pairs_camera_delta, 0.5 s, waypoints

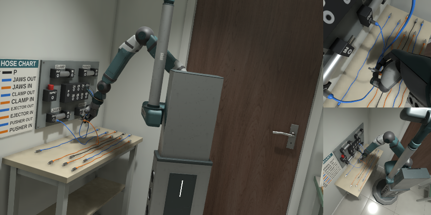R -447 79 1817, -64 69 -34, 12 52 84, 0, tips 18 34 106, 19 56 108, 5 37 71. Base. Camera 602, 15 -97 -18

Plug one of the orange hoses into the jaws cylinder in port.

position x=-30 y=-11 z=+23 rotation rx=-2.5 ry=+5.5 rz=-0.1 thumb thumb_x=+1 thumb_y=+15 thumb_z=-8 index index_x=+2 index_y=-14 index_z=-8 middle middle_x=+0 middle_y=+0 middle_z=+0 | base forward=+0 left=+0 turn_left=-0.1
